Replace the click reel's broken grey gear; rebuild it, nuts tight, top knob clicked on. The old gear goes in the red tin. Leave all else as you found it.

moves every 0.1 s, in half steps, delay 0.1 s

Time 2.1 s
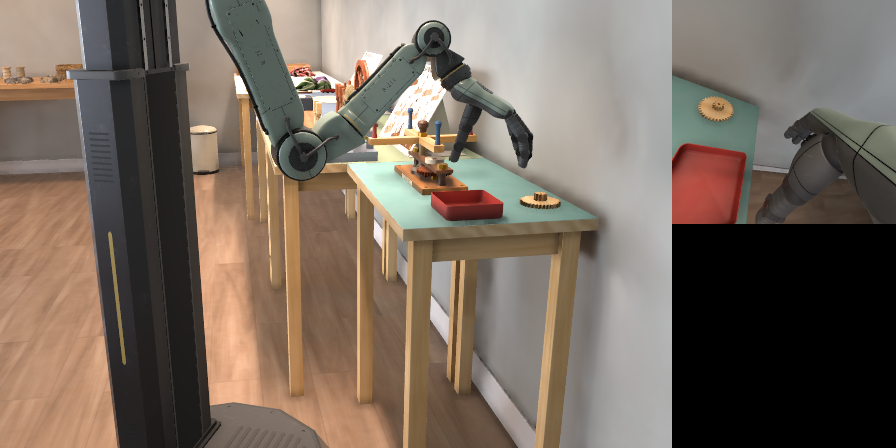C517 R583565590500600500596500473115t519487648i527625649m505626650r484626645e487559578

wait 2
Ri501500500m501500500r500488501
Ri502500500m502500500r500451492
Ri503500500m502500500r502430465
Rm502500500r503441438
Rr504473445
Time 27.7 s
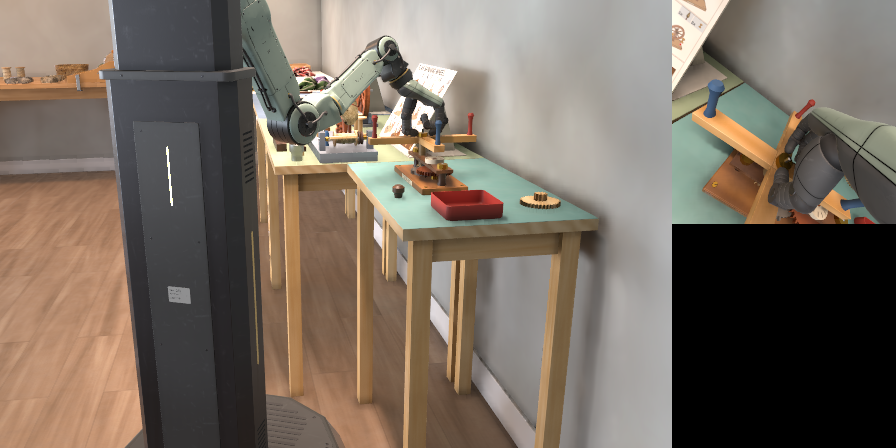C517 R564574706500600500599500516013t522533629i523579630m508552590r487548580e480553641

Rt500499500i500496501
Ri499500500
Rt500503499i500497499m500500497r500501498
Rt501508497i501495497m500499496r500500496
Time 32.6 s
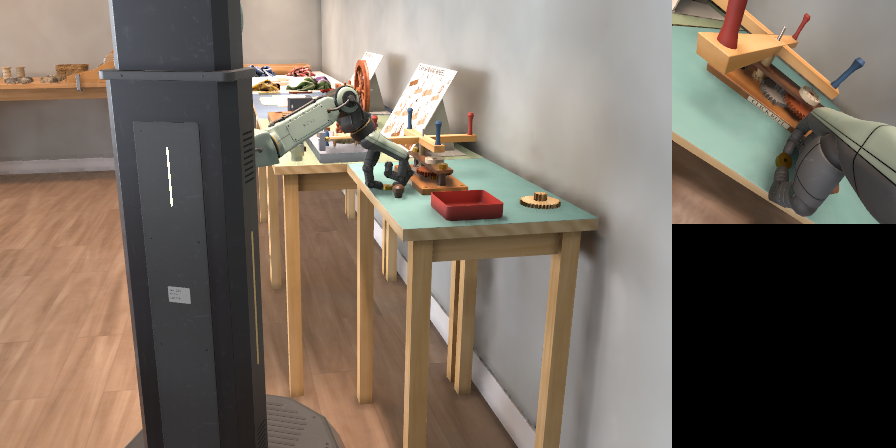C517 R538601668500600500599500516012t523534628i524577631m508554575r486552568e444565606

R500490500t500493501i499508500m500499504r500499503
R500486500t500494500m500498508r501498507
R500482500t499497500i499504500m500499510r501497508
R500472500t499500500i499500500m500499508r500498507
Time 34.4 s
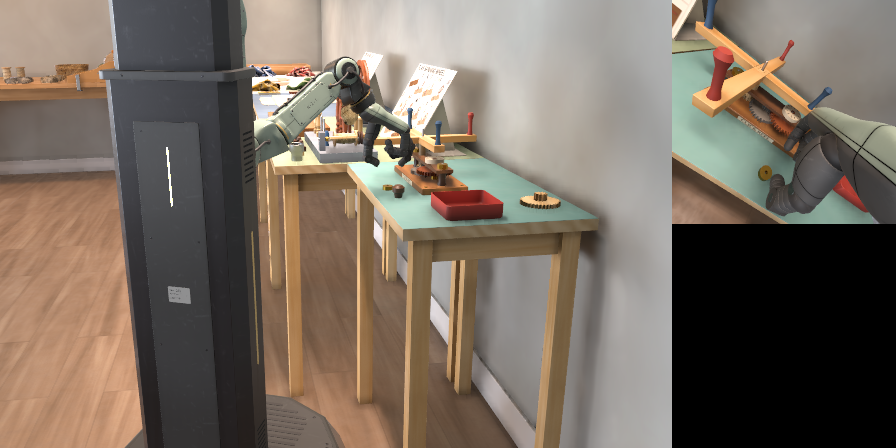C517 R538585668500600500599500516036t523521640i522597644m507554608r487548579e449565610

Rt497480499i507510500m502549520
Rt498491498i504506499m502531503
Rm501512499
hold
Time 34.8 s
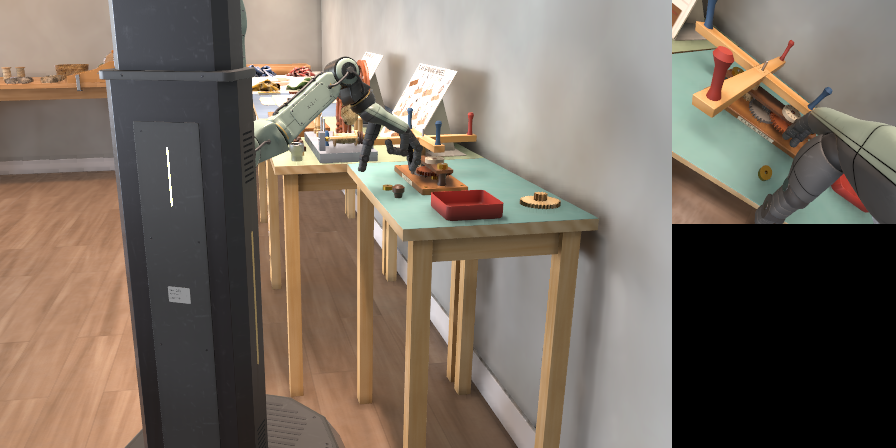C517 R538585668500600500599500516115t520488648i530624650m508621651r487548579e449565610

R501496504500498500500t500508501i500495500m500497499
R507484508500496500500t500511501i500490501m500491500
R513468515500492500500t500513501i500489501m500489501
R517450524500486500500t499511500i500490500m500489500
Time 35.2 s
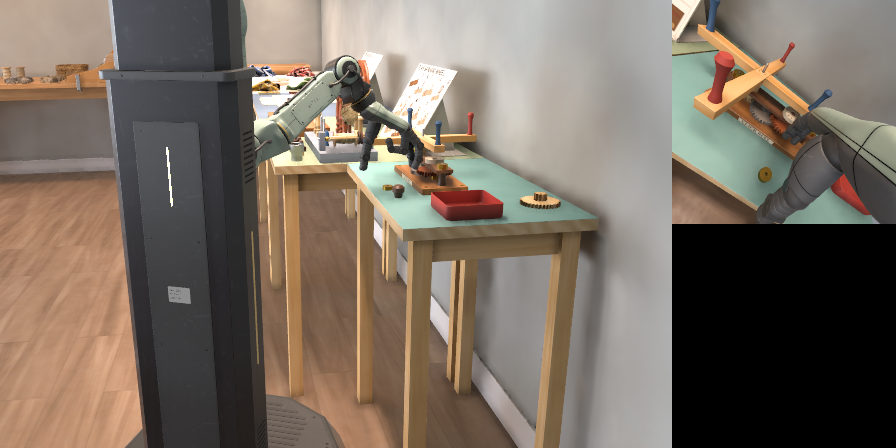C517 R538583669500600500598500518106t520494649i530619650m508620650r487548579e450565611

R523436529500482500500t500511500i500490500m500489500
R525434530500480500500t500511500i500489500m500489500
R524444533500480500500t500506500i500495500m500495500
R524460533500482500500t500504500i500495500m500495500
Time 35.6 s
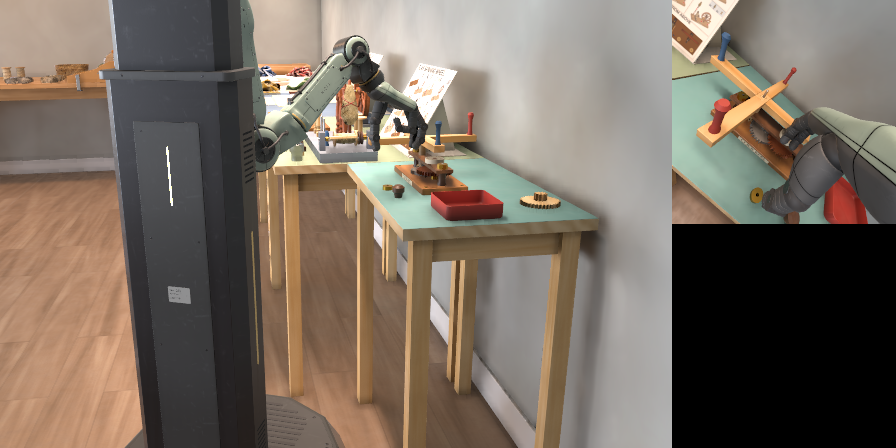C517 R544569676500600500595500532075t520510649i530604650m508605650r487548579e463563620

R528472538500478500500t500499500i501500500m500499500
R536478546500472500500t500505500i500497500m500497500r500500499
R543480554500468500500t500501500i500498500r500500501
R546482558500466500500t500503500m500498500r500500501
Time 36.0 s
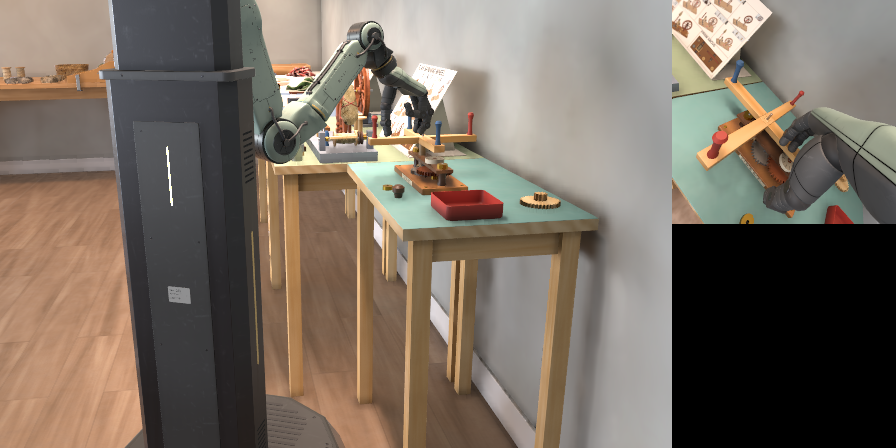C517 R549563683500600500588500547072t520511649i531602650m508602650r487548579e471560626

R543482556502466499500t500499500i500499500
R540486551502470499500m500499500
R537492548502472499500
R537496548502472499500
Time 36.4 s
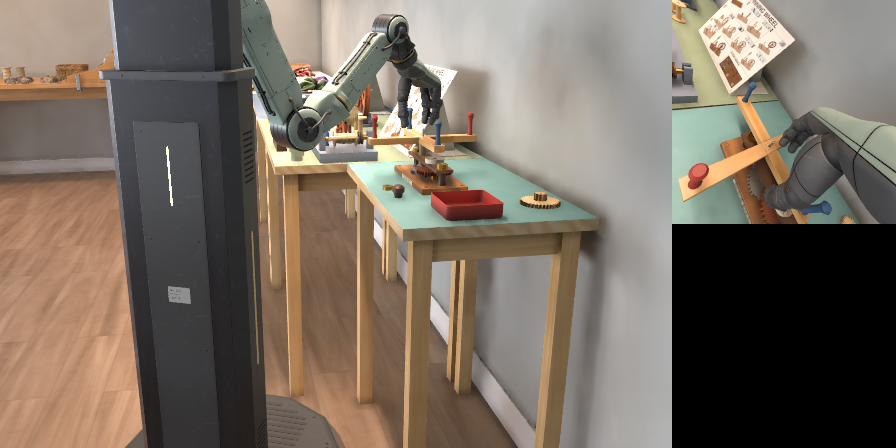C517 R560560697500600499572501569068t520513649i531600650m508600650r487548580e486553635

R533498542502476499500
R523500529502482499500
R511500516502490499500
R504500507502496499500
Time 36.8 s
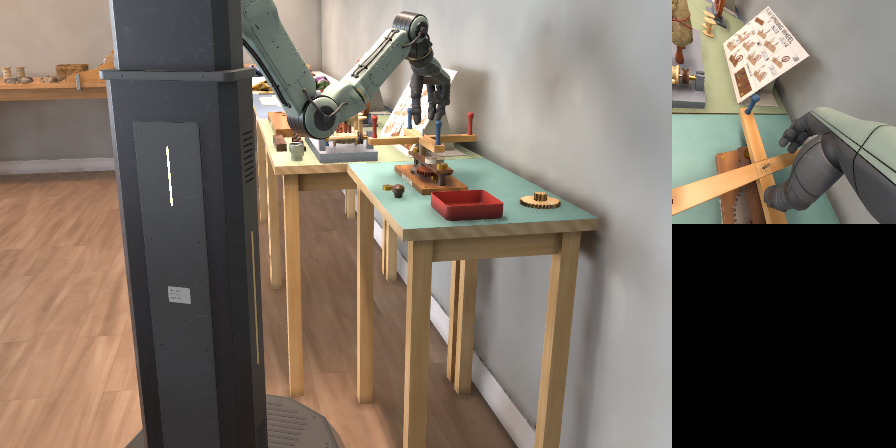C517 R566559705500600500559500580068t520513649i531600650m508600650r487548580e493549638

R501500504
hold
R501500502
hold
hold
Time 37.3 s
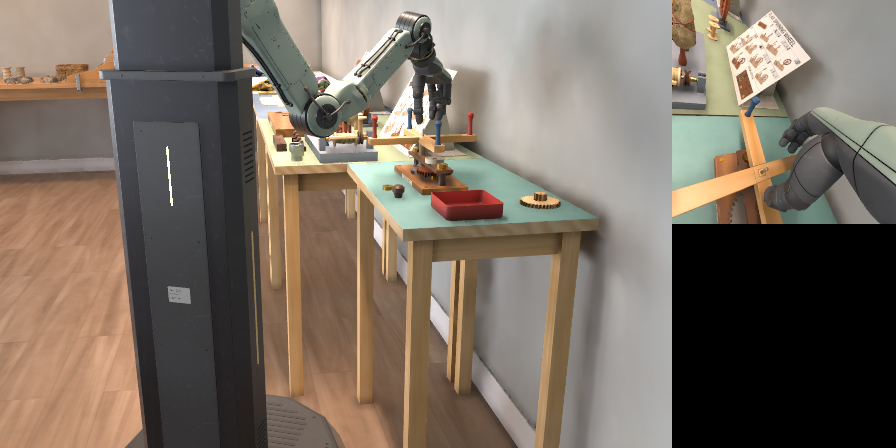C517 R567559706500600500559500581068t520513649i531600650m508600650r487548580e493549639

R495516504500498500500
R492532507
R488548508
R490554507
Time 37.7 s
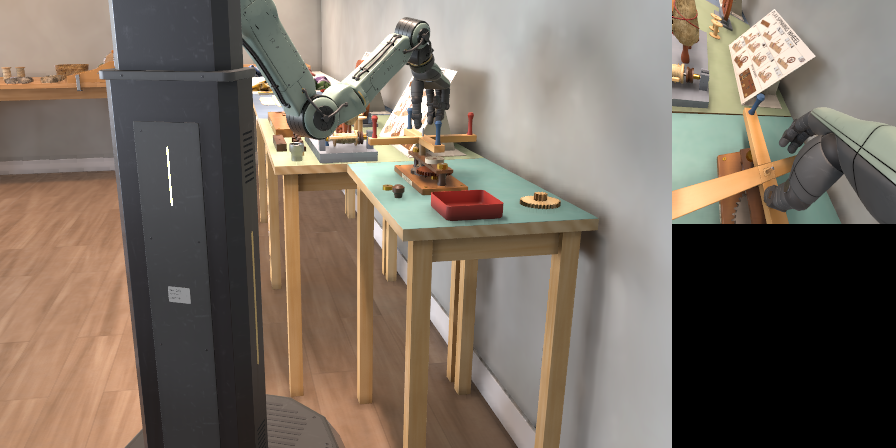C517 R566564707500600500558500582068t520513649i531600650m508600650r487548580e491550638

R493546504
R498532501
R499516498
R499504498
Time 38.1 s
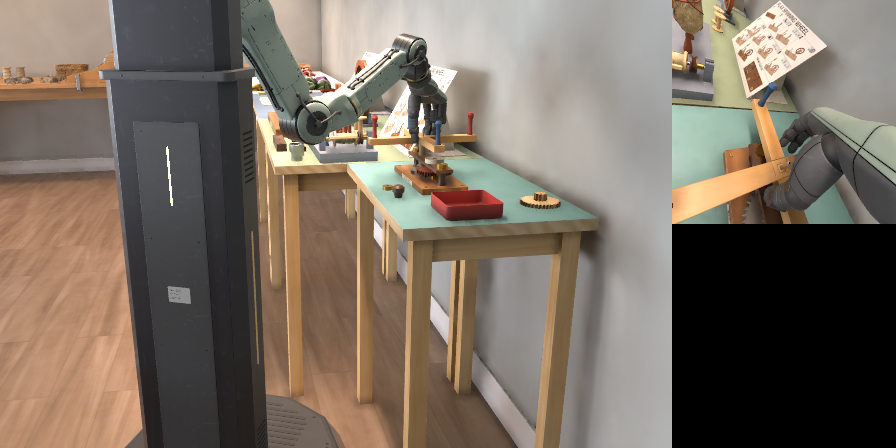C517 R564573708500600500558500582068t520513649i531600650m508600650r487548580e487552636

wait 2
Rt500501500i500499500m500498500
Rt500505500i500495500m500495500
Rm500495500
Rt500504500i500495500m500495500
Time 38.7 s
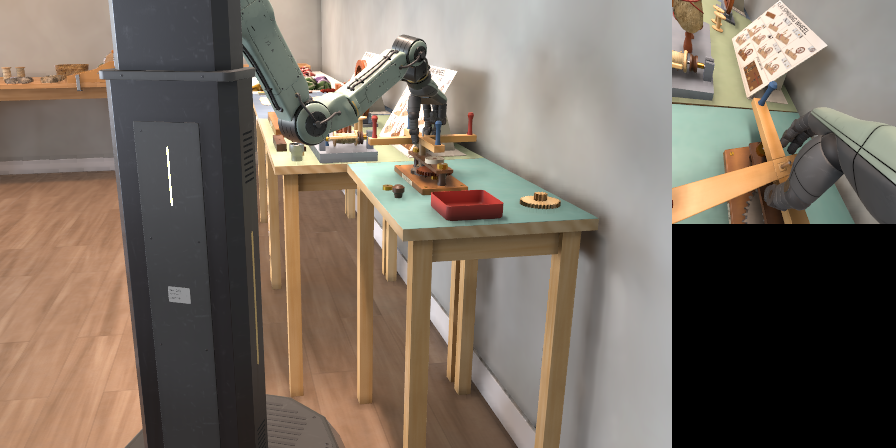C517 R564573708500600500558500581061t520516649i531596650m508596650r487548580e487552636

Rt500504500i500495500m500495500
Rt500504500i500495500m500495500
Ri501500500m500499500
Rt500504499i500497499m500497499
Rt501516498i499491499m500492498r500500497
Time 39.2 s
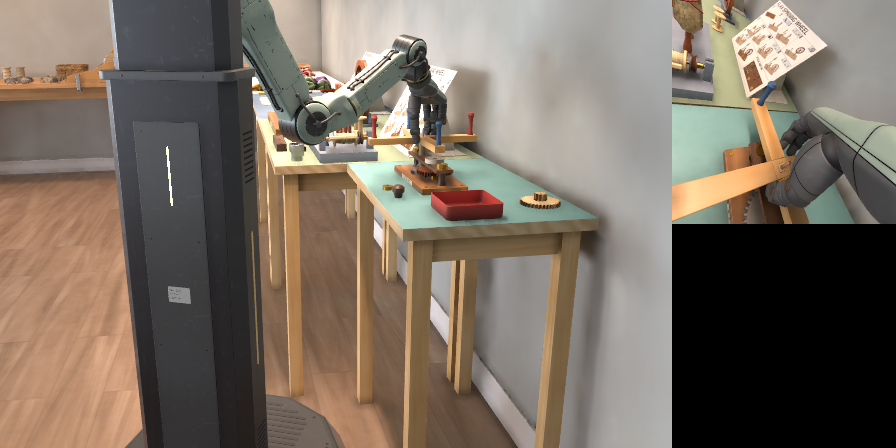C517 R564573708500600500558500581055t520519649i531594650m508592650r487548580e487552636

Rt502527494i499485498m499486496r500500496
Rt503530493i499484497m499485495
Rt503531492i499483497m499483495r500500496
hold
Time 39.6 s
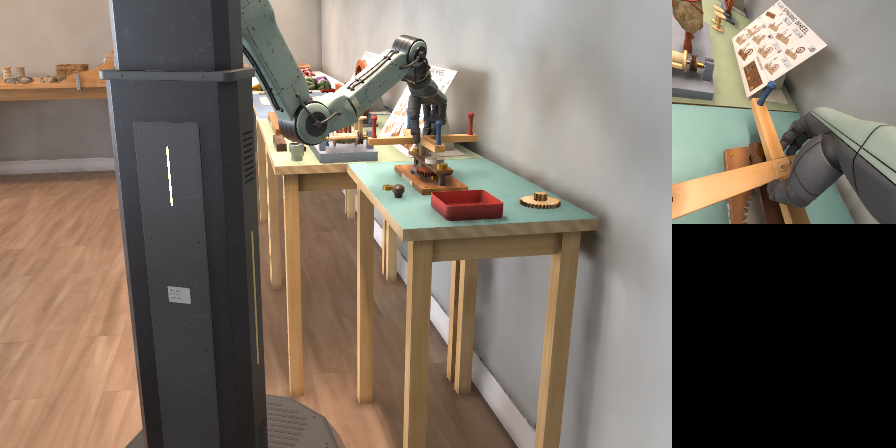C517 R564573707500600500558500581049t520523648i530591650m509590649r487548576e487552636

Rr500500497
Rr500501497
hold
R500492500r500501497
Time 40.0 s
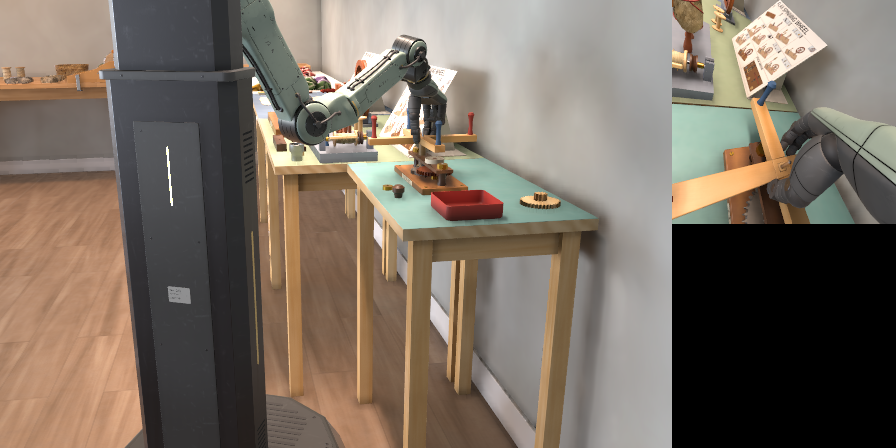C517 R564573707500600500558500581048t520523648i529590650m509590649r487549572e487552636

R500486500
R500480500r500501497
R498476501
R500470500
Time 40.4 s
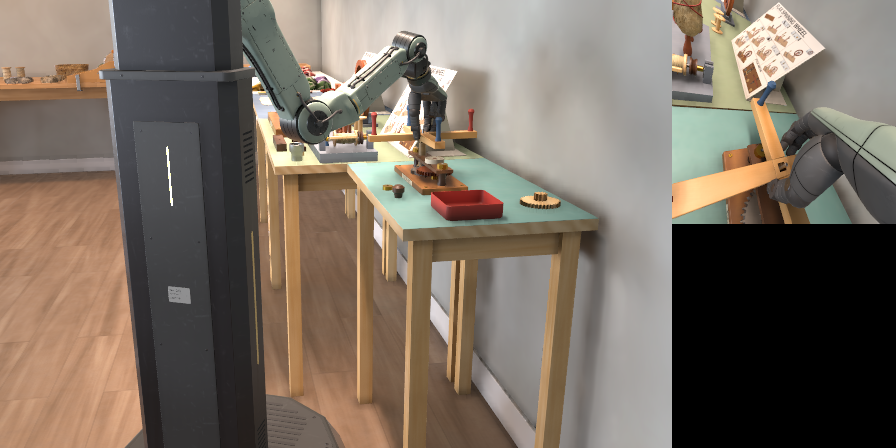C517 R564569708500600500558500581048t520523648i529590650m509590649r487550568e488552637

R500468500r500502499
R500468500
R501468502
R509472508500502500500
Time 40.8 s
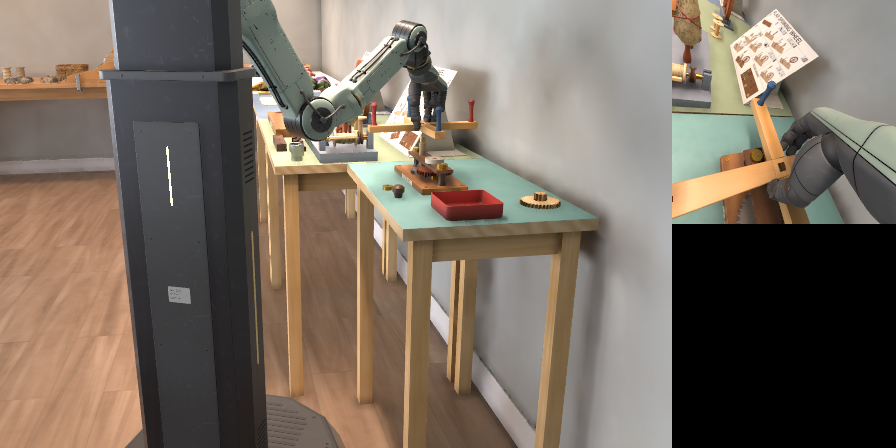C517 R564563708500600500558500581048t520523648i529590650m509590649r487552567e490550638

R519476515500506500500
R532490526498510501500
R542506536500514500500
R542522538500514500500
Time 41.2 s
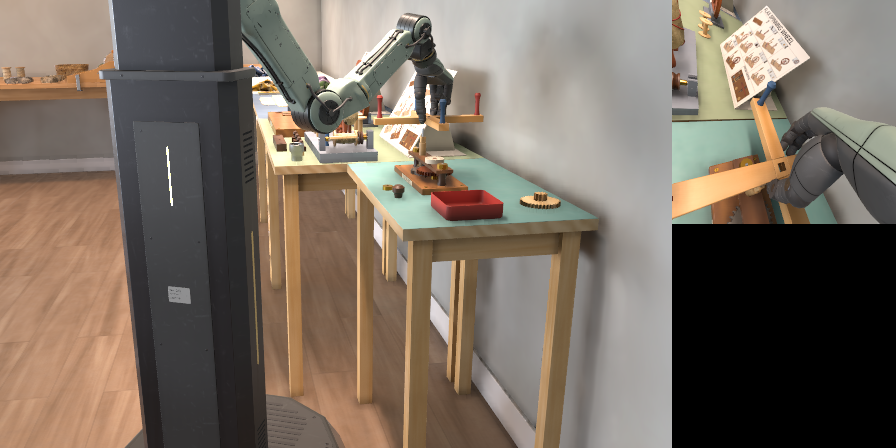C517 R570560712500600500563500578048t520523648i529590650m509590649r487552567e494547642

R542534536500514500500
R549550540501518498500
R555562547501520498500
R553568547501518498500
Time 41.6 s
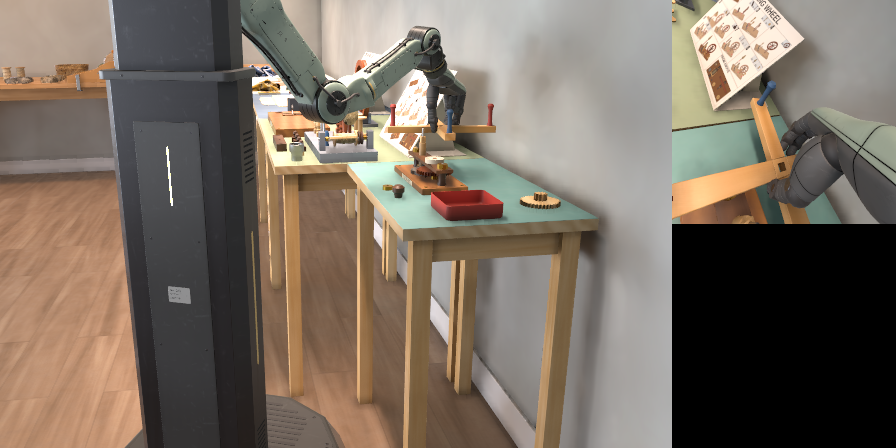C517 R582571722499600499573501568048t520523648i529590650m509590649r487552567e499541649

R550568542501516498500
R544566535501516498500
R536564531501514496500
R528560525501510496500
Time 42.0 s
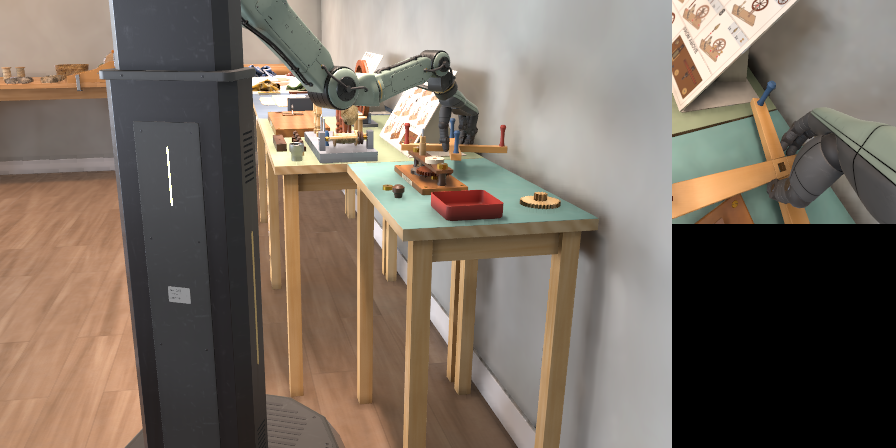C517 R591585730498600499580502560048t520523648i529590650m509590649r487552567e503535653

R520550517503506497500
R511538509503504497500
R502526501501502498500
R500514500
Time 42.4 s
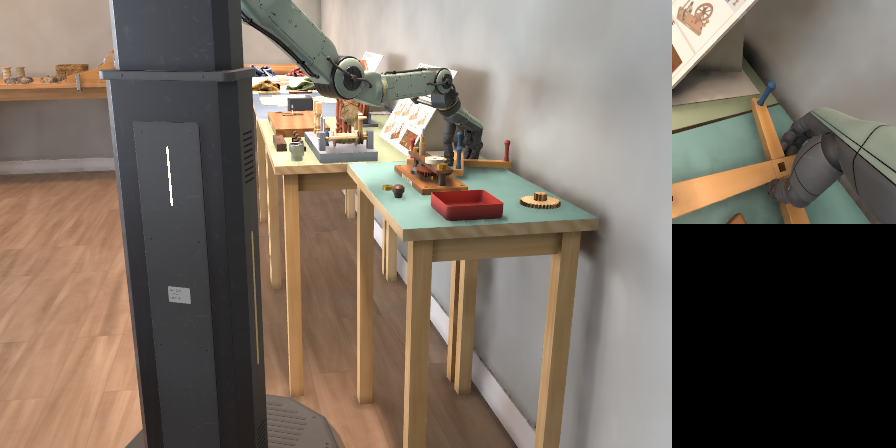C517 R595595733499600500582501557048t520523648i529590650m509590649r487552567e507529657

R500506500
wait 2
Rt501517497i501491499m499491498
R500500500t500502500i500499500m500499500
Rt500499500i500501500m500501500
hold
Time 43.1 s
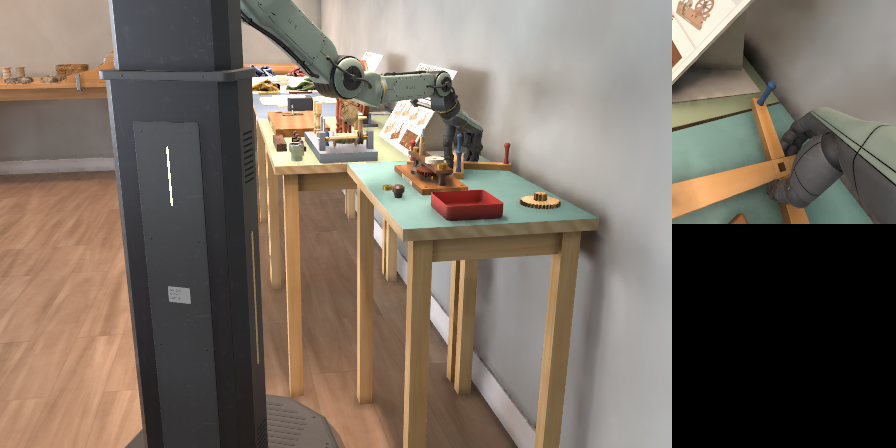C517 R595596733500600500582500557052t520520648i529592650m510591650r487552567e507529658

Rt500500499i500501500m500501500
R500498500t500499500i500501500
R500494500t500496500i500504500m500504500
R500490500t500492500i501509500m499509500r500498505
R498486499t500491500i501510500m499509500r500496508
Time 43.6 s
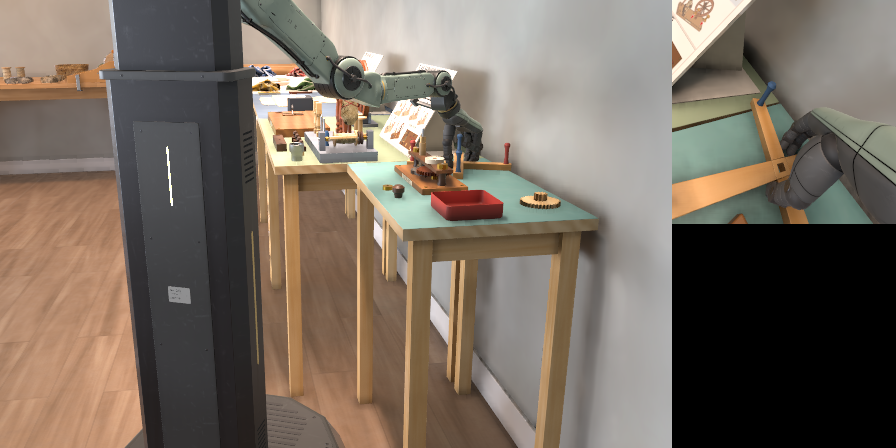C517 R595596733500600500582500557057t520518648i529594650m510594650r487552567e507529658

R498482501t500495500i501505500m499504500r500497508
R500482500t500499500i501499500r500499506
R500482500r500500505
R500486500t500501500
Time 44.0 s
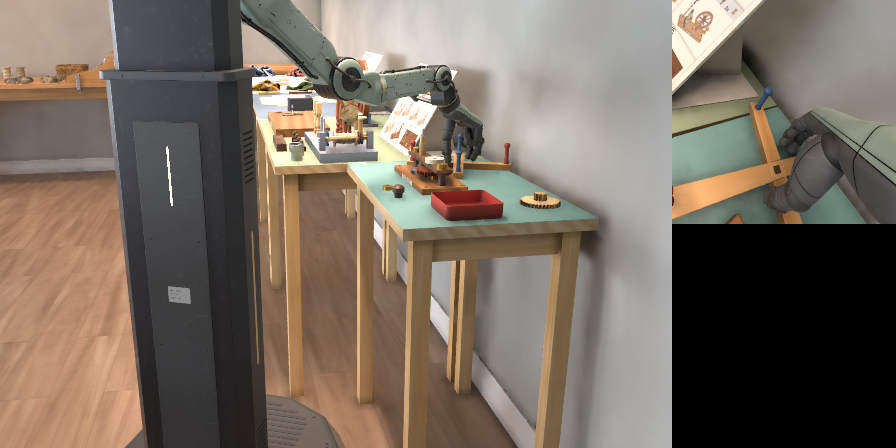C517 R595592733500600500582500557070t520511648i531600650m508600650r487549577e506530657

R500490500
hold
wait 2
Rt505503501i500505500m500501500
Rt537523499i501523497m500514502r500499508
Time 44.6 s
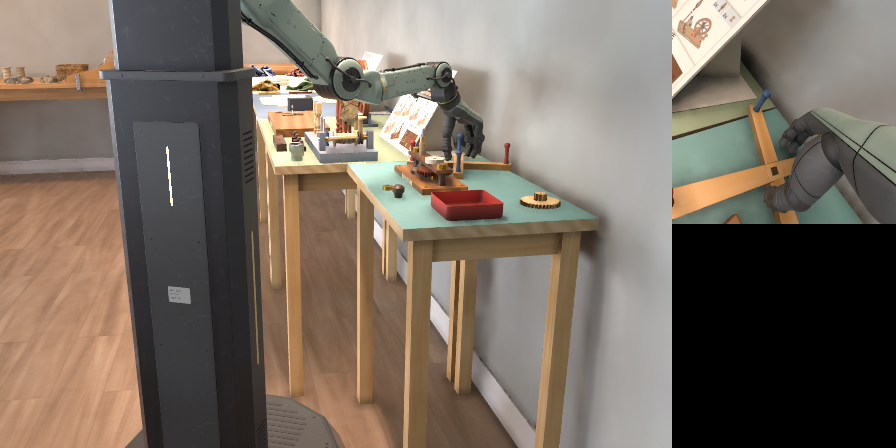C517 R595590733500600500582500557068t520512648i531600650m508600650r487548580e506530657

Rt561551484i502542489m499543498r498510540
Rt559575462i503554477m498567484r494559563
Rt522583447i502547471m497559477r491612536
Rt487566453i501526480m498534480r493612494
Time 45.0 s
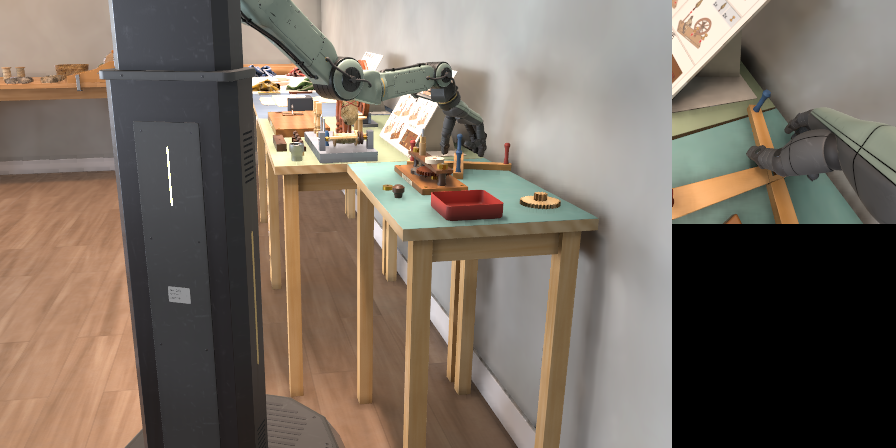C517 R595590733500600500582500557065t582559634i533642640m508644648r484560624e506530657

Rt481535475i500512489m499513489r497567472
Rt491509495i501502498m500502498r500518487
Rt496495508i501491508m500476515r501494506
Rt491486517i503484514m500409518r503443526
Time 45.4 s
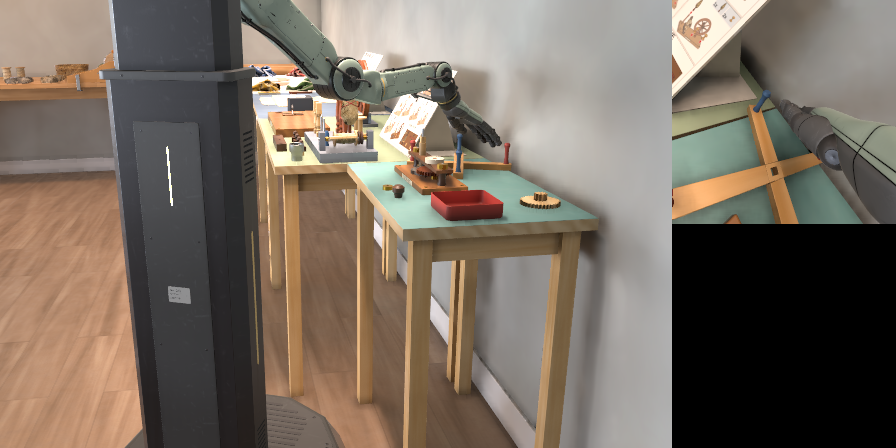C517 R595590733500600500582500557034t574621590i534670618m506678628r478671619e506530657

Rt480480519i502470521m501377474r507389500
Rt471478514i502476516m501406433r508390445
Rt479485509m501462434r506436431
Rt488493503i500491505
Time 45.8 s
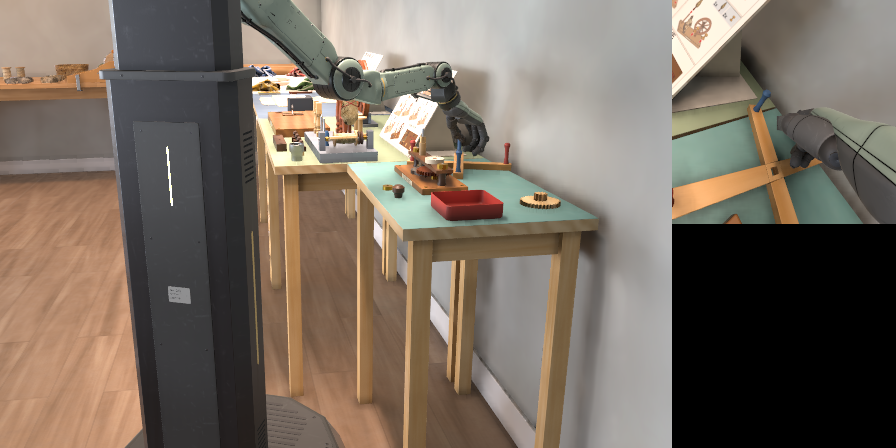C517 R595590733500600500582500557000t553601612i537641640m507552610r485558621e506530657

Rt498497500i500494503
Rt500498499m500500498r500501493
R494498500500502500500r500502495
R484494496501508502500t500499500
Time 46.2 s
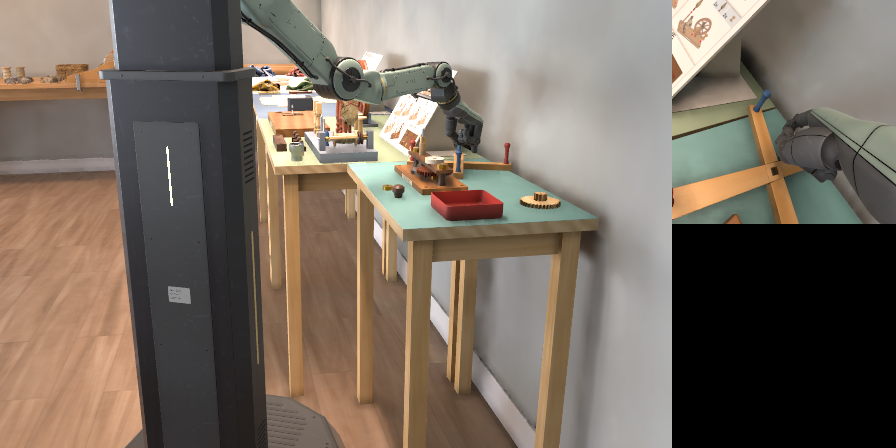C517 R595590733500600500583500556000t542593614i537632645m507548578r487544573e506530657

R471490494499514502500t499500500
R456484492497520503500
R443482489495526506500
R436478487496532507500
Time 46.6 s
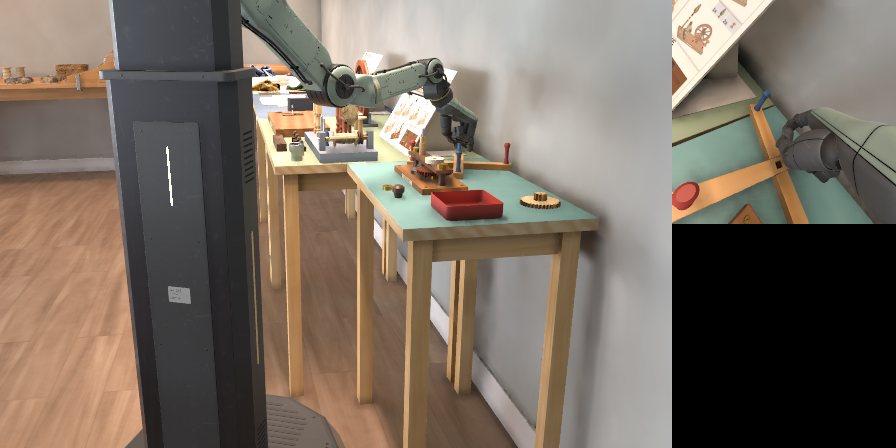C517 R587587731498600499589502546000t541593614i537632645m507548578r487546571e498537656

R432476486496534507500
R431476485496532507500
R431478485496532509500
R432476486496534509500
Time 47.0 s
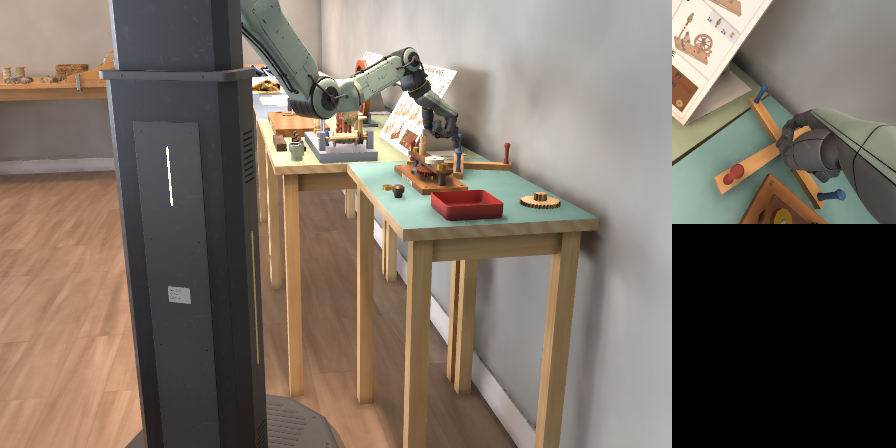C517 R574583728494600499597506525000t541593614i537632645m507548578r487546571e491541656

R430476487496534509500
R429476485496532509500
R433480486498530509500
R442482488498528509500
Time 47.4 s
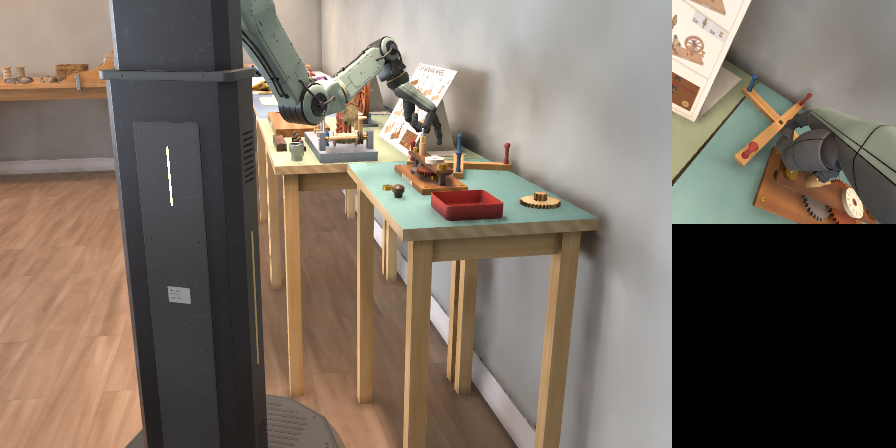C517 R558578725488599501599512500000t541593614i537632645m507548578r487546571e485545656

R455492490498522509500
R469504494500514506500
R482516497499508502500
R493522498
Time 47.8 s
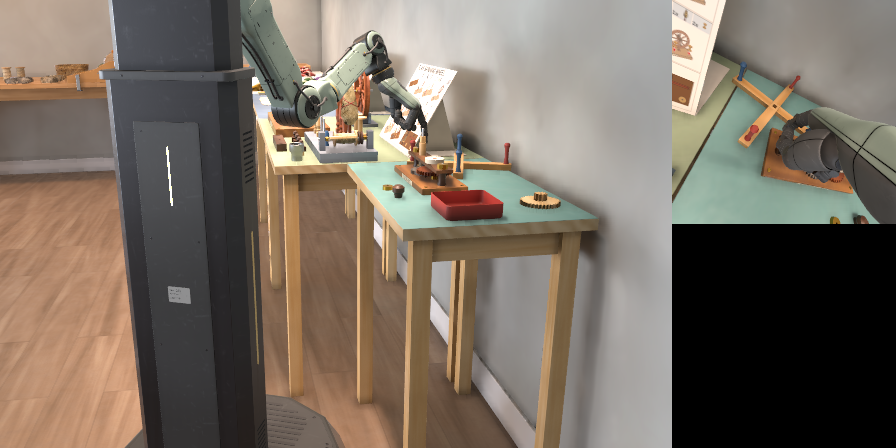C517 R548576723484599504597517484000t541593614i537632645m507548578r487546571e481546656

R498518501
hold
R500502500
hold
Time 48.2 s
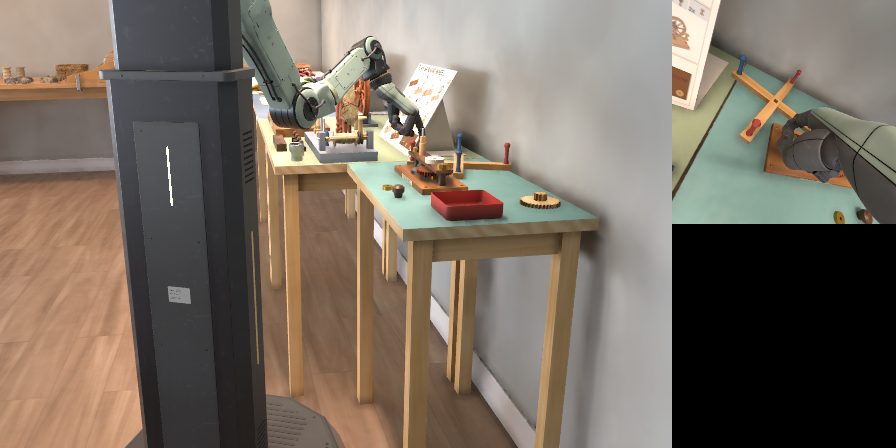C517 R547580723483599503597517482000t541593614i537632645m507548578r487546571e480547656

hold
R481500499
R465500495
R465500487
R474498481
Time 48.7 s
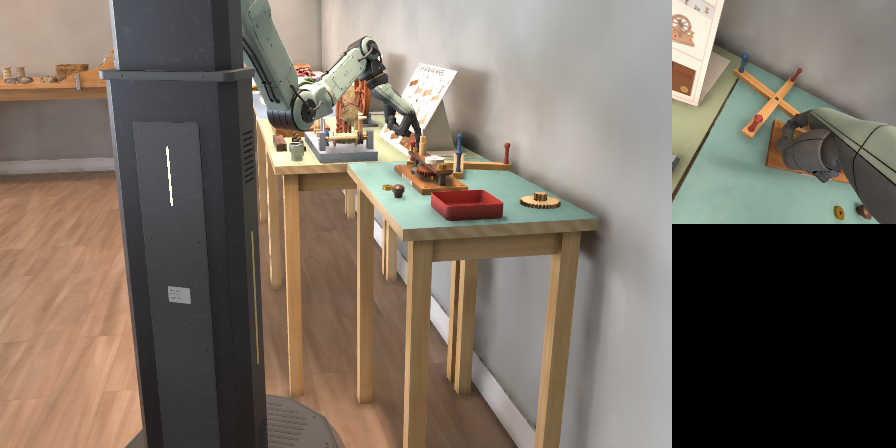C517 R543580722484599503597517482000t541593614i538632645m507548578r487546571e478548655

R482500472i497499500
R492500467
R504502463499504502500i496501500
R516502468i496504499
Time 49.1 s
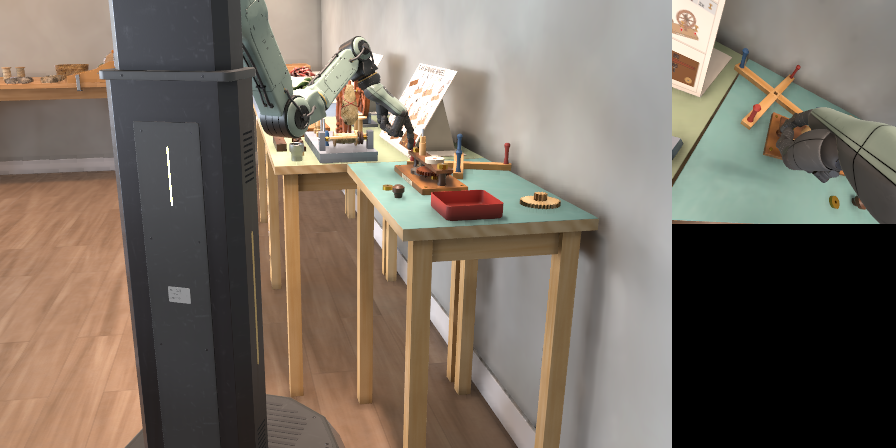C517 R539579717484599503597516484000t541593614i540627646m507548578r487546571e474552649

R525502480i496505498
R533502491i496507498
R534502503i498508497
R529500513i501508497
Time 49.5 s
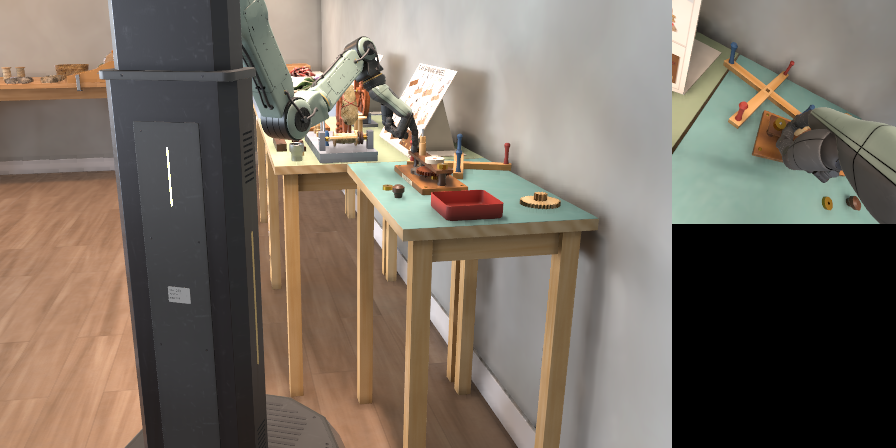C517 R543580713483598503597518482000t541593614i533627647m507548578r487546571e476552648

R519498524i501507497
R508498529i502504499
R498498528
R486500525i502499500
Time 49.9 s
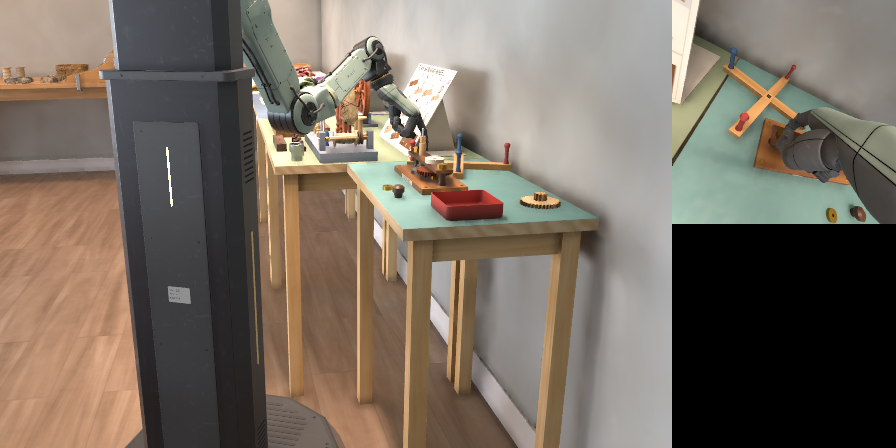C517 R547579718483598503597518482000t541593614i534637643m507548578r487546571e479548653

R478500517i503498501
R471500508i503496502
R470500496
R471500487i499492503
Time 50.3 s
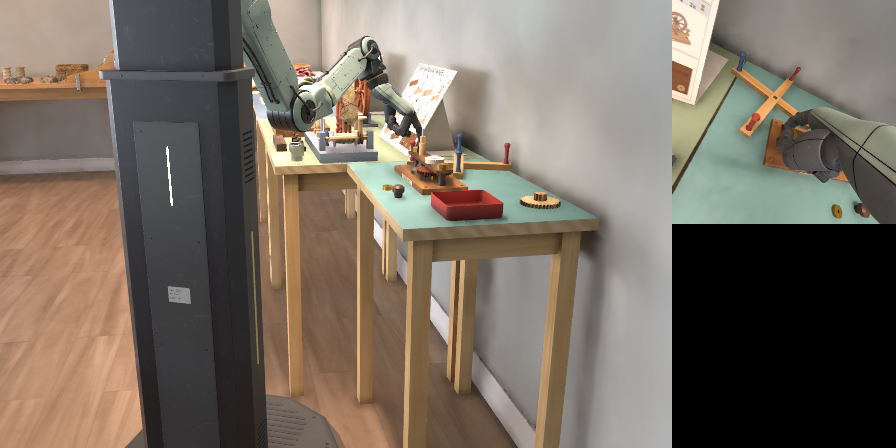C517 R543579722483599503597517482000t541593614i540641641m507548578r487546571e477549654

R478502475i496491504
R488502466i496491504
R502504462i492493503
R514506463i490496502
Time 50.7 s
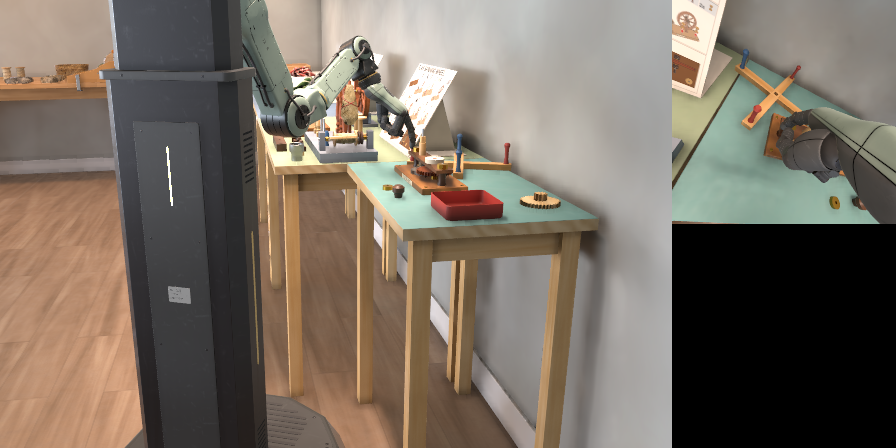C517 R539579718484599504597517485000t541593614i544629646m507548578r487546571e474552650

R526506474i492501500
R532502489i496502499
R530500502i499503499
R526500511i501506499
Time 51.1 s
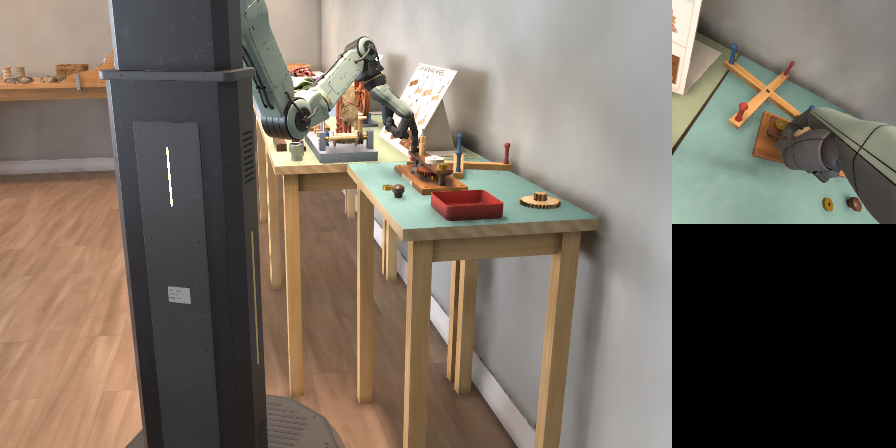C517 R544579713483598503597517482000t541593614i532622648m507548578r487546571e477551649

R521500523i501508498
R513500530i505507498
R499500534i507505498
R484500532i507503499
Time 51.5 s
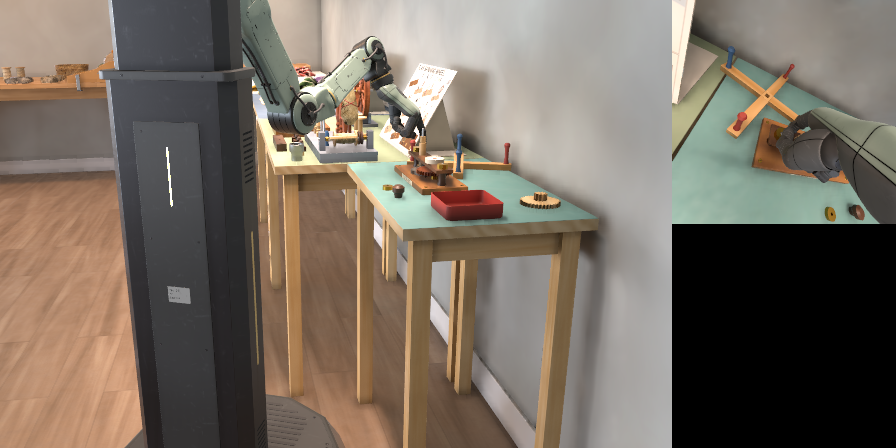C517 R548580717483598503596518481000t541593614i532633645m507548578r487546571e480548653

R473500522i504499500
R468500511i503496501
R470500496i501495502
R474500482
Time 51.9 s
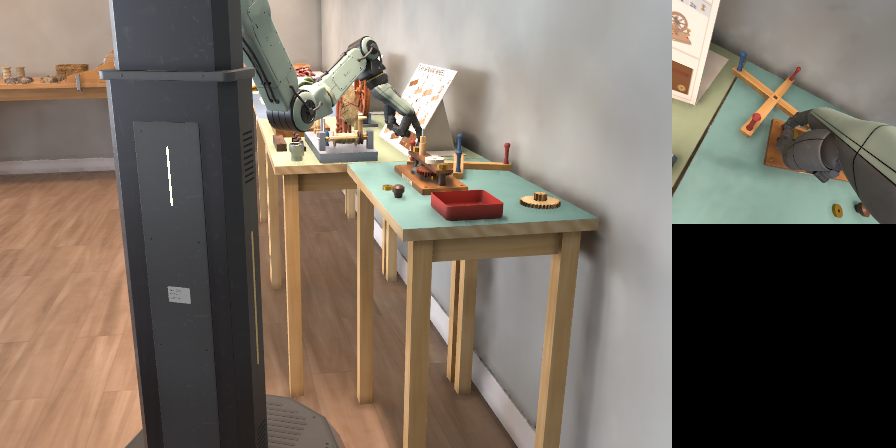C517 R543580722483598503597517482000t541593614i540638642m507548578r487546571e478548654

R480500475i498496502
R489500468i497494503
R502502464i492495503
R515502465i490498502
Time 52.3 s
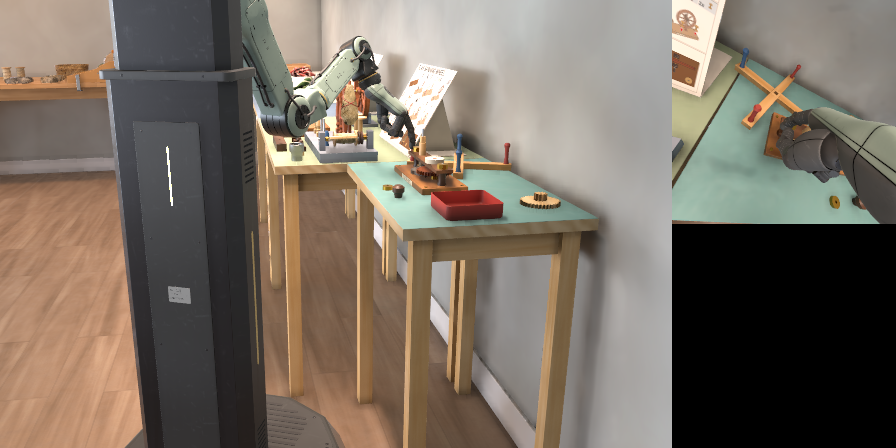C517 R539579718483599504597517484000t541593614i545629646m507548578r487546571e474552650

R526504474i491502500
R532502487i495502499
R532502501i498506498
R529500513i501506498
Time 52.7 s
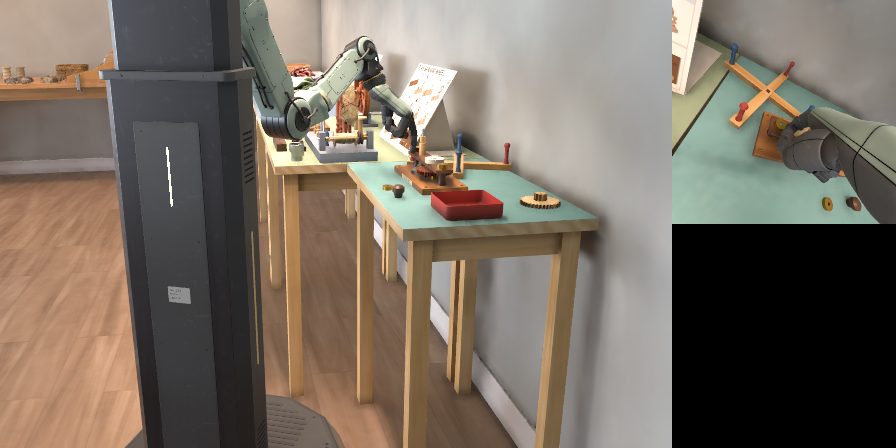C517 R543579713483598503597517483000t541593614i533623649m507548578r487546571e476552649

R521502521i501508497
R511500530i505508497
R499500534i506508497
R484500532i507504498
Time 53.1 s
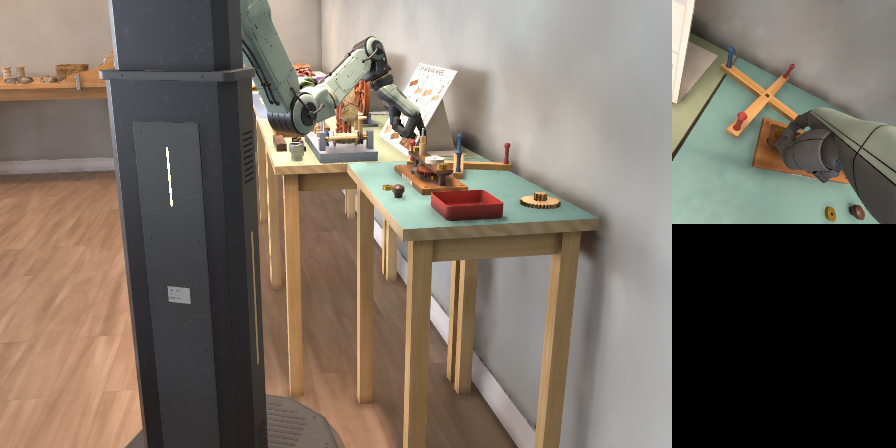C517 R547580717483598503597518481000t541593614i531632645m507548578r487546571e479549652

R473498522i504500500
R469498509i503498501
R472500496i501494503
R477500484i499493503
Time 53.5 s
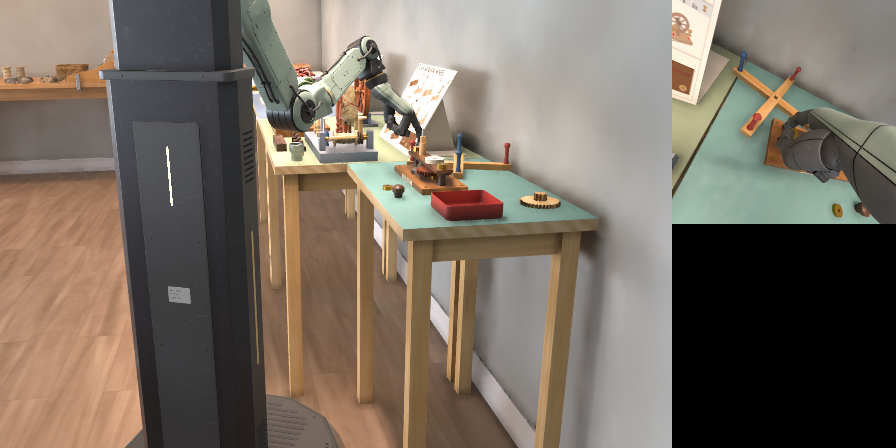C517 R542579722483599503597517482000t541593614i541640641m507548578r487546571e477549654

R480502475i497495502
R489502468i497494502
R502502464i495495502
R512502463i492497502
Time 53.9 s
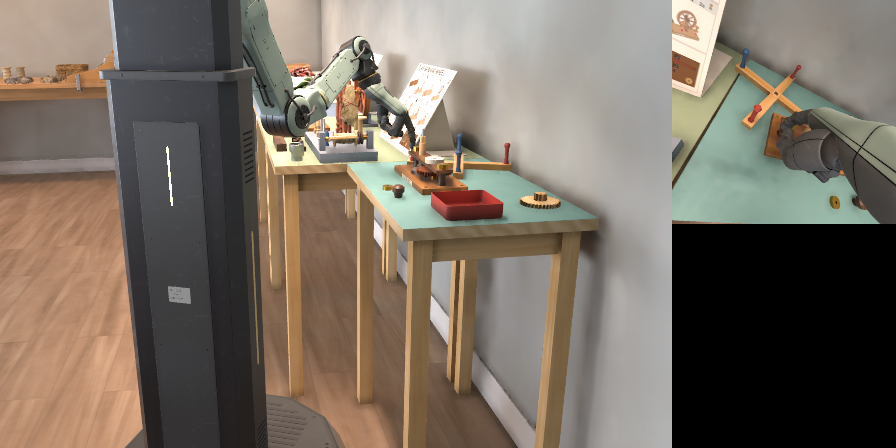C517 R539579718484599504597517485000t541593614i546629645m507548578r487546571e474552650

R513504473i492502500
Ri495506499
Ri495507498
Ri496508498
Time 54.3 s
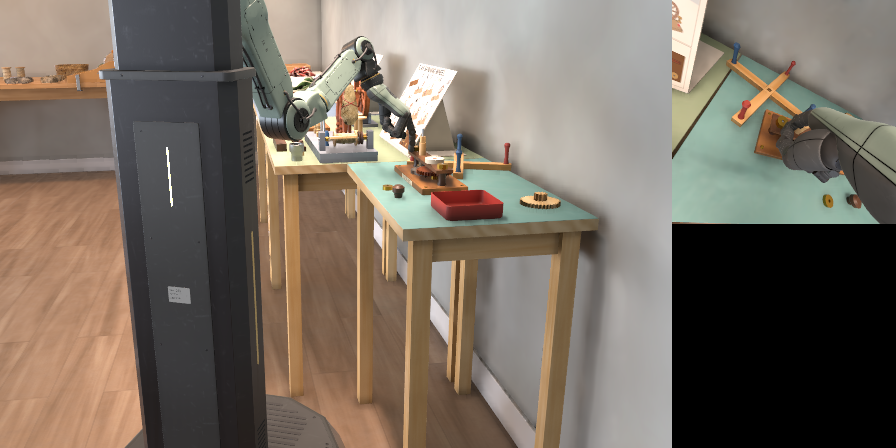C517 R540579714483598503597518483000t541593614i536625647m507548578r487546571e475552648

Ri498507498
Ri501505498
R502500499i501503498
R512500497i502502499
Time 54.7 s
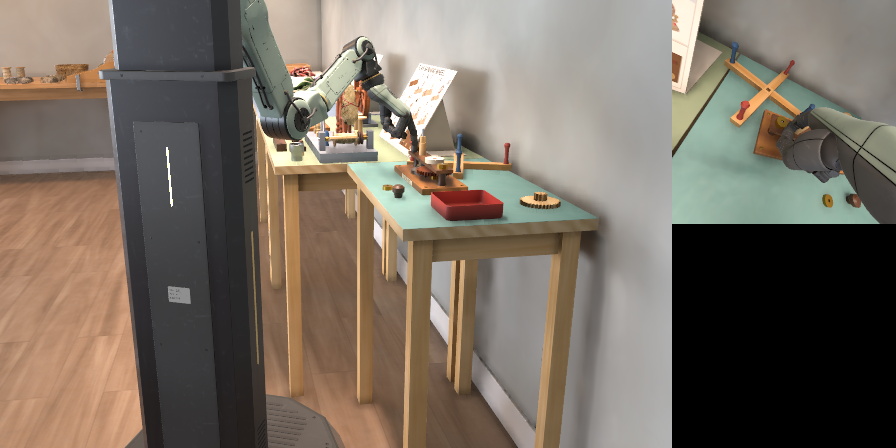C517 R541579714483598503597518482000t541593614i533632645m507548578r487546571e475552648

R524500497i502501500
R528500504i503501500
R527500513
R517500522i504499500
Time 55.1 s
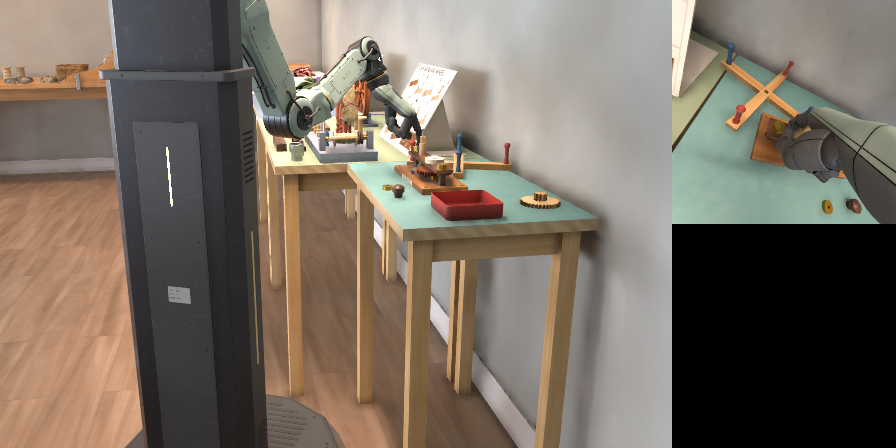C517 R546579714483598503597518481000t541593614i534634645m507548578r487546571e478550650

R506500527
R496498528
R486500525i502496501
R476500517i501495502
